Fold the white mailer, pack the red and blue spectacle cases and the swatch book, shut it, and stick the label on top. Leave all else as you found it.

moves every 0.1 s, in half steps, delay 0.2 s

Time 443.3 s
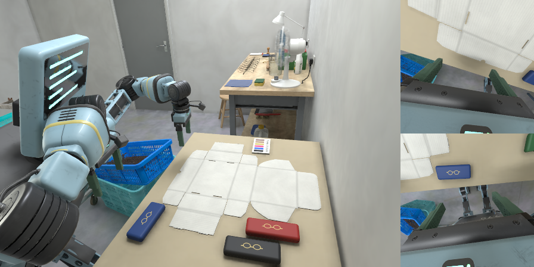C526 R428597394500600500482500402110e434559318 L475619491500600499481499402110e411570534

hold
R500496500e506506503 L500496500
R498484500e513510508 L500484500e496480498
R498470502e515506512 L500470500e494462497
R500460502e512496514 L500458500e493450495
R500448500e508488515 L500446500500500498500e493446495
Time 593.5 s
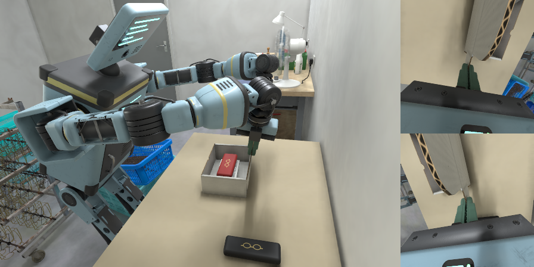C526 R534598422492597524595515473002e464551386 L552601489481597483404485524002e503561546

R489498504496538499500 L488500500506462497500
R489500506496538499500 L486500501504462497500
R489500508496538499500e486482482 L486500501503462495500
R489500508495538497500e485478485 L485500499503462495500e495494527
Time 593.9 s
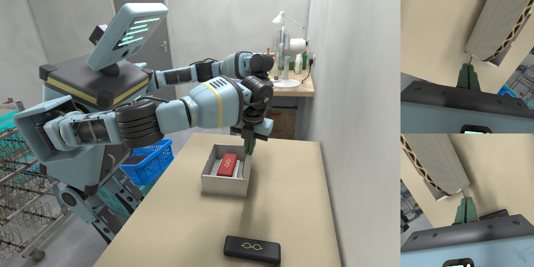C526 R531598423499598521584512448002e461549380 L550600489488598482401488496002e502561553

R487500509495538497500e487480484 L485500499503462495500
R490500510495538497500e488482488 L485502499503462493500
R490500510495538495500 L485502499503462493500
R488500510495538495500 L483502497501462494500
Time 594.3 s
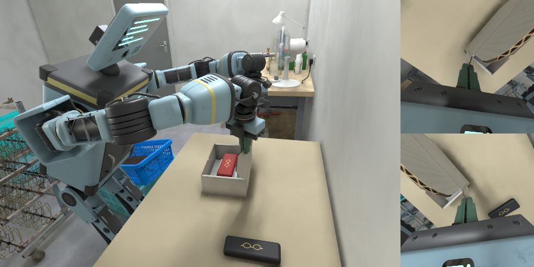C526 R528598424506598517567508426002e458544377 L546600489497598483405492469002e501560559

R486500511497538494500 L483502497500462492500
R488500512497538493500e490474500 L483504497500462492500
R488502512497538493500 L485504497498462492500
R488502512496538491500 L483506497498462490500
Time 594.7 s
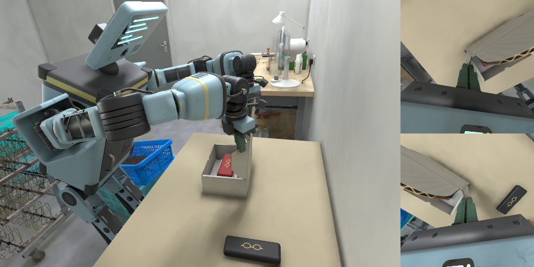C526 R526598427515598511543503410002e455540375 L543600489508598484418497443002e500560563

R488502512498536490500 L485506495498464490500
R489502514498536490500 L485506495496464491500
R489502514498536490500 L483506495496462489500
R489502514500536488500 L483508495494462489500e497494507
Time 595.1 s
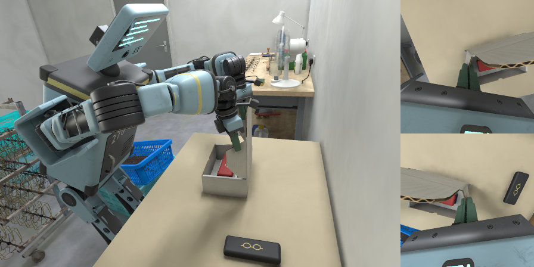C526 R523598429524597503517499401002e454535376 L539600488519597486436501423002e499560566

R489504514500536488500 L485508495494464489500
R489504514502536487500e499476518 L485508495493466487500
R489504514501536485500 L485510495491466487500
R489504514503534485500 L485510495489464488500
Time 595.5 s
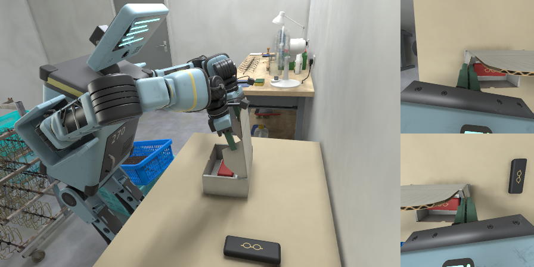C526 R520599432533594495489498401002e453531378 L535601487531595488460502408002e499559567

R487506515503532483500 L483510495489466486500
R482512514500524480500 L479514498490476480500
R476516513497514474500 L476520503491486473500
R470520512494506469500e497482517 L473524507490494467500
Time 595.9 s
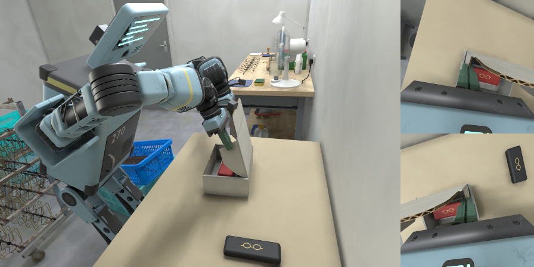C526 R517601435543590487466502406002e453527382 L531603485543590490484497401002e499561568

R467524510492500467500 L471528510491498465500
R469526510489500465500 L471530510491500463500
R471528510491500465500 L473532507491500463500
R475532509491500465500 L477534506491500463500e498536500
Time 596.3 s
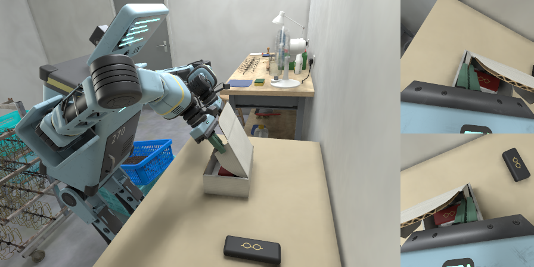C526 R511606437563575480463506407002e454526387 L525608487564576486486493401002e497567572

R477534508491500465500e542560527 L479536506491500463500e497542494
R479536508491500465500e548590515 L481536506491500463500e498548490
R481538506491500463500e544592526 L482538503491500463500e497554486
R483538505489498463500e538586540 L486540503491500463500e497556482
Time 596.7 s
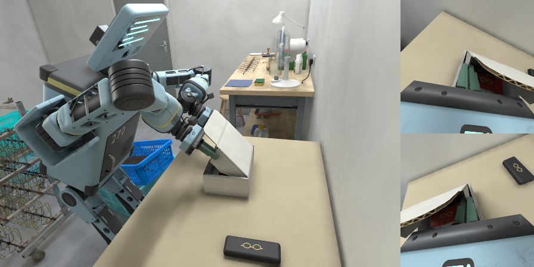C526 R506613439580554475465510407002e463537392 L519615489582554481484490402002e497576572

R485536507489498463500e531592535 L488540502491500463500e496556480
R489536504490498467500e523594524 L490536502494500467500e496550480
R492528502492498477500e512574510 L494528501497500476500
R500502500496498499500e499516486 L502504500506502497500
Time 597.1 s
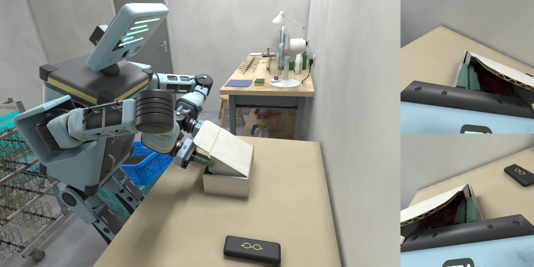C526 R502621439592529473468512406002e470557399 L516623489593529478481487403002e496587569

R506478499500498520500 L506480499512502518500
R509464496502496532500 L510468498516502530500
R511464496502496534500 L514466497516504531500
R515464495502496534500e469438453 L516468497516504530500e505442515
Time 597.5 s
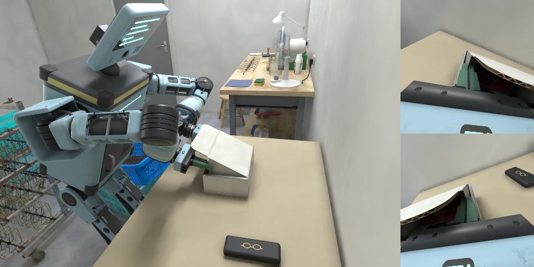C526 R503620439591532473469509405002e467554393 L516622490592532478480490403002e496583571

R517464495504496532500e467442457 L518470497516504530500e504442509
R517464495504496532500e466450460 L520470496516504530500e502446508
R519470494504496530520e469460465 L520472496514504528520e500454508
R512482498503496518500 L512482498507502517500
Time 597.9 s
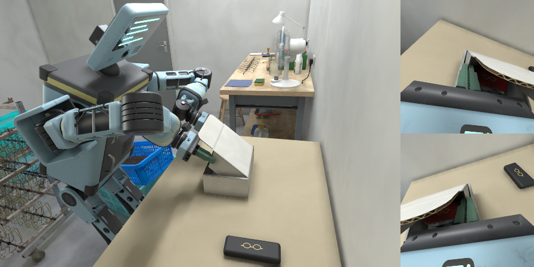C526 R505613438580555477470504405002e460542383 L520615489581555479478496402002e496571574

L506492499503500506500
R500500498
R498496498 L498496502
R478482504 L479480506
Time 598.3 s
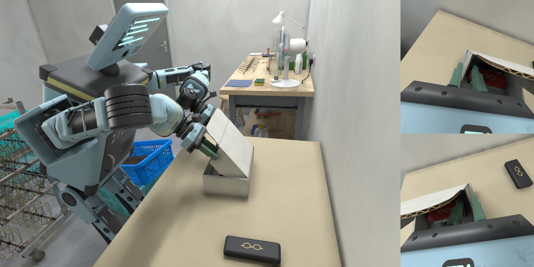C526 R507610438574564480472503404022e458539380 L522612489574565481477498403022e496567574

R461468510 L461466511
R471474508 L469476508
hold
L502500500
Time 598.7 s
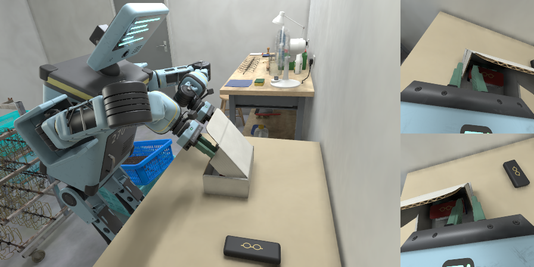C526 R502605439574564480472503404022e457536380 L516607490574564481477498403022e496565574

hold
hold
hold
R498500502
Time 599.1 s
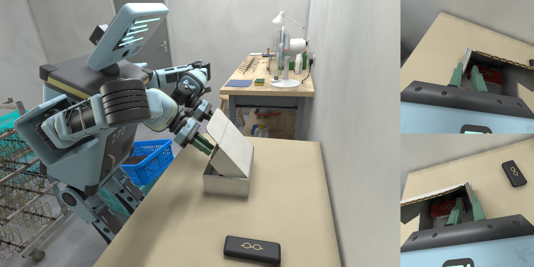C526 R502605439574564480472503404022e457536380 L516607490574564481477498403022e496565574

hold
hold
hold
R499494516492488500500 L503502507504516501500
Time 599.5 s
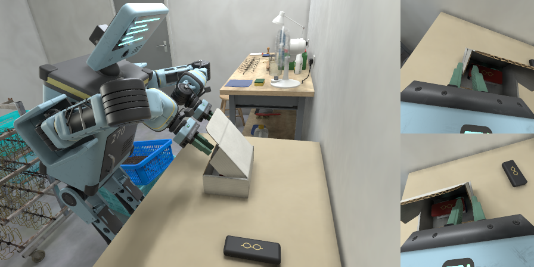C526 R502605439574564480472503404022e457536381 L516607490574564481477498403022e496565574

R496490533485474499494e502480520 L507502517509530504500
R496486544481468498500e501474524 L507502525511534506500e460484569
R498486541481468498500e500478522 L507502523509534506500e458484565
R497488539484468499500e498478521 L508502521509536506500
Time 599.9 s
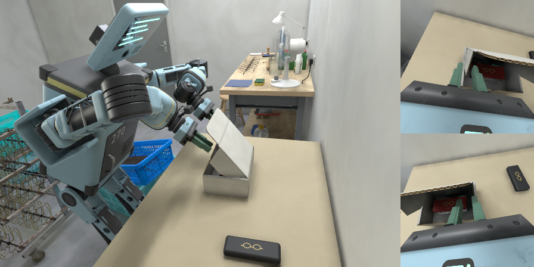C526 R501603445577562486487494401016e457533384 L517607493569567472461502408022e491564584

R497488537484468499494e497482517 L508504521511536506500
R495486540484468499500e496482513 L506504519511534506500
R495482538484470499500e494478513 L507506517509534506500
R495482536483470497500e492476514 L509508515509536506500
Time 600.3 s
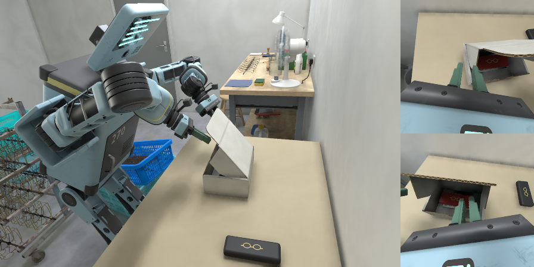C526 R500600453580560497511481402010e457529388 L519608498557572461438506422022e482562596

R496480533483468497504 L508510511511534506512
R494478532482468499500 L507512505511534506500
R494474532482470499500 L508514500511536504520
R494476532484470499500 L508518498509536504500
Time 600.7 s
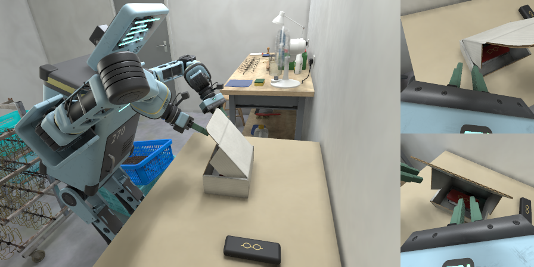C526 R499596461580559508532468411014e455523390 L521610500542578453420508441034e478561600

R494474532484468499504 L509518496509536506510
R494474530484468499500e486486492 L509518492509536506500
R494474530483468497500e492496489 L508520490511536504509
R496474531483470497500e497504486 L507520493511534504500
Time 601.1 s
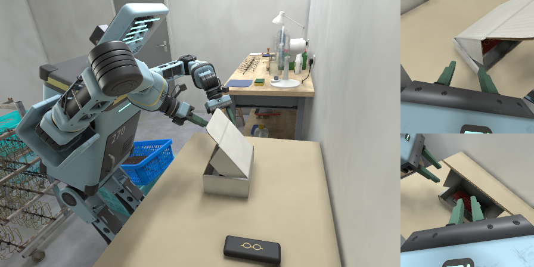C526 R498590468578560519551457426018e451519390 L523613499526582449407508465053e480561598

R496472531484470499506e497504486 L509520494511534506509
R499474529484468499500e494498489 L509518492509536506500
R506476523481468498507e494498491 L509520492509536504509
R516478519481468498500e494498491 L509522492511534504500
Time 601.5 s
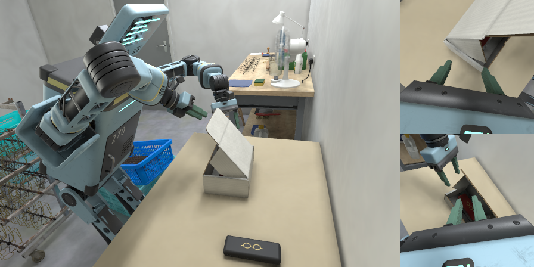C526 R497584474573562529566448446024e450519388 L525618498510587451401506490071e485561593

R522478518484468499507e496502491 L509520492511534504510
R527476515484468499500e497500493 L509518492509536506500
R531482510484472499492e503508493 L506522491509532506500
R533506504489482498500 L502530479507520503500
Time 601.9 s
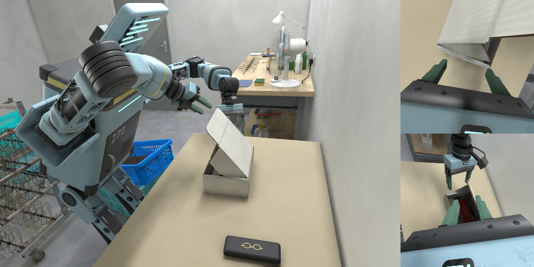C526 R501579478566566537575441470038e450519386 L526623496494590457401502517090e490563585

R534534496496492499491 L496542470504508499500
R535546489 L495542476e512510477
R531544490500500500478 L498534492500500500500
R517528495 L500530500
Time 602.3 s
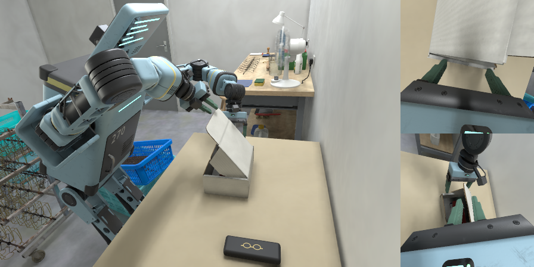C526 R509584478563567539577440480022e453524385 L526630491490592461404500526090e494565578

R506512499 L498538502
L498542502
hold
hold
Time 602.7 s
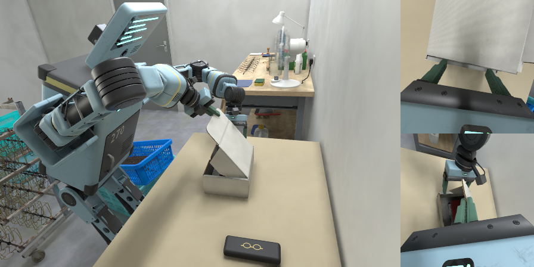C526 R510587477563567540577439479002e455527385 L526631491490591459403501526090e494566578

R504506499495502487500
R500510500492500471500
R500512500489500465500
R500512500489500463500
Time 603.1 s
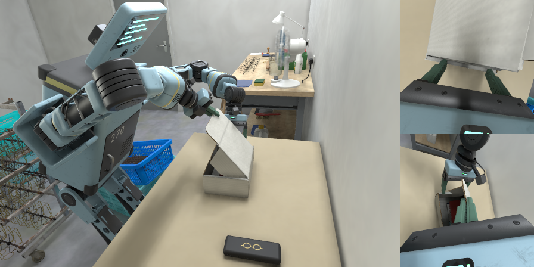C526 R509588478570561538570431481002e456528386 L526631491489590458403501526090e494566578

R502512500491502463500e520522521
R502512500491502463500e521522526
R506510499489502463500e522524528
R506510499489502461500e523524534
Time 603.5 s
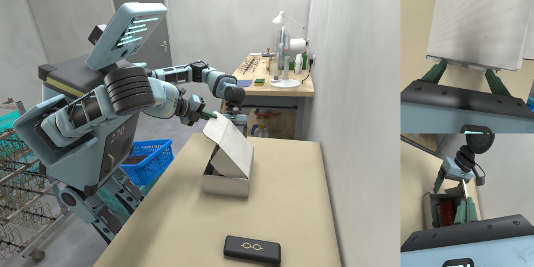C526 R508591478584543534549414487002e460533390 L526631491489590458403501526090e494567578

R506512499490502461500e523524536
R506510499490502461500
R506510499490500461500
R506510499490500461500
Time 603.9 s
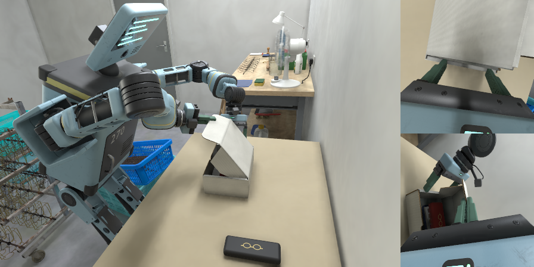C526 R507593478592521532525403494003e465539397 L526631491489590458403501526090e494567579

R506510499490500461500
R508510498490500461500
R506510499490500461500e515548528
R506512499490500461500e514564511
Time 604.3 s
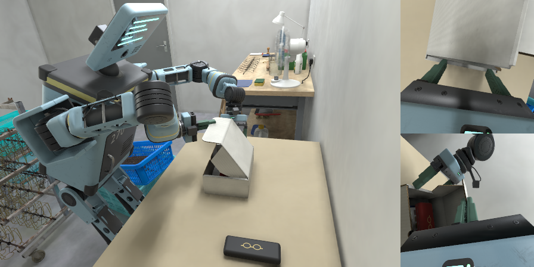C526 R508596478595498531498400501003e469547404 L526631491489590458403501526090e494567579

R506512499490500461500e511576502
R506510499490500459500e507576493
R506510499490500459500e502574491
R506512499493500463515e498572492
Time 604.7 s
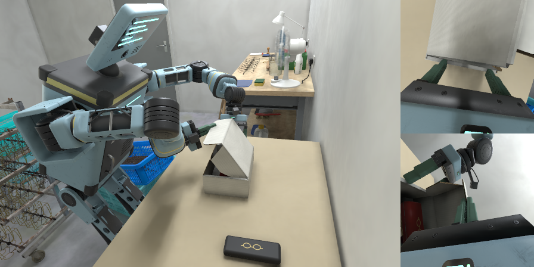C526 R509599478592476532472404508003e471561404 L526631491489590458403500526090e494567579

R512518498e495560483
R516524497502500498526e491550475
R514530497505502517500e487550466
R514536497508504533537e482556461
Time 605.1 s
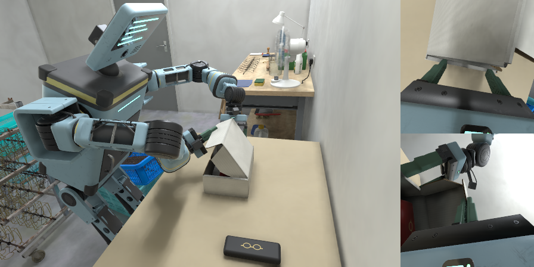C526 R510602477587464533458410511003e470574400 L526631491489590458403501526090e494567578

R510532498511506537500
R506530499511506539515
R504528499511506539500
R502526500511506539503
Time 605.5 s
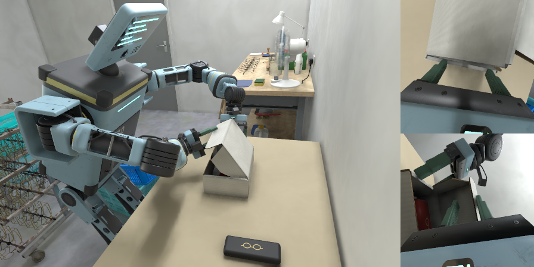C526 R511608477595483527481402505046e467582394 L526631491489590458403500526090e494567578

R500524500510508539500e499500496
R498522500510508539500e502494498
R498520500510506539500
R498518500510506541500
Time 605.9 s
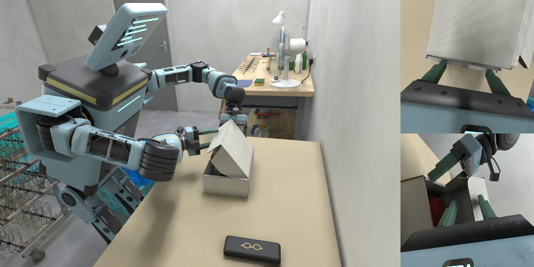C526 R510611477597506522507400498049e467583393 L526631491489590458403500526090e494567578

R496516501510506541500
R494516503510506539500
R493518503508508539500e502494502
R491520504506508540500e503494506
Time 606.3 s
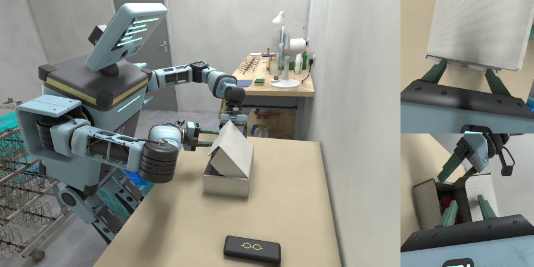C526 R508614478593531519533406491049e467583392 L526631491489590458403500526090e494567578

R491520504506506540500e502496502
R489524504506506540500e500502502
R487530505506506540500e501506504
R483540505505506538500e499512506
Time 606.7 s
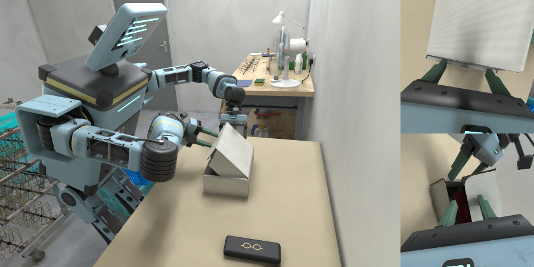C526 R505617479582554516556419485049e467582393 L526631491489590458403500526090e494567578

R481550506504506532500
R481554506503506526500
R483558505502504520500
R488552502501502514500
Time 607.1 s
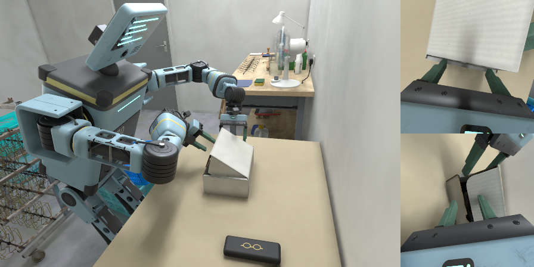C526 R500625480569571514572433480048e467587395 L526631491489590458403501526090e494567578

R494540501502500510500
hold
hold
hold
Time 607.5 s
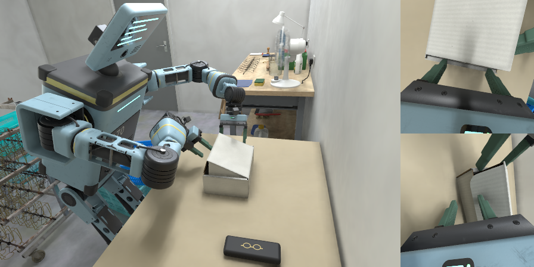C526 R497631481566574514575437479048e466590396 L526631491489590458403501526090e494567578

R508494498
R510478498
R515470495
R519472494
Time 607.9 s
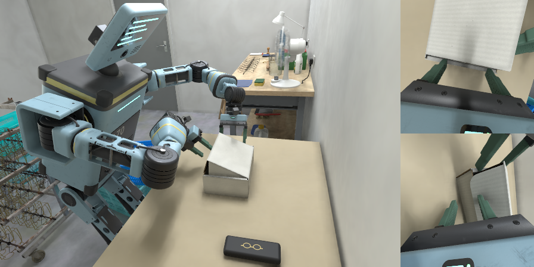C526 R498629481566574514575437479048e466589396 L526631491489590458403501526090e494567578

R523484494e505478495
R525496493
R525504493
R525504493
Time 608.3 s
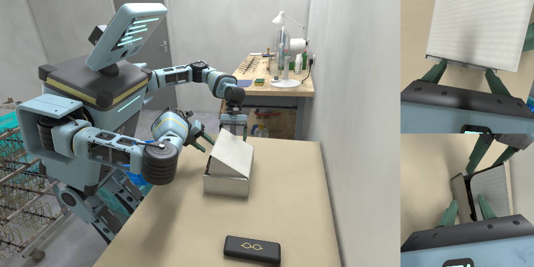C526 R501625480565574515575438479048e467585394 L526631491489590458403501526090e494567579

R517504495
R510504498
hold
hold
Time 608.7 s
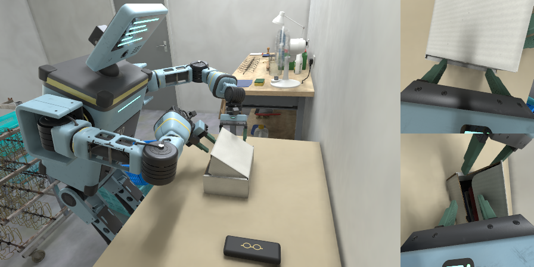C526 R504624479565574515575438479048e467585394 L526631491489590458403501526090e494567579

R500516500
R496528501
R492532502
R492530502
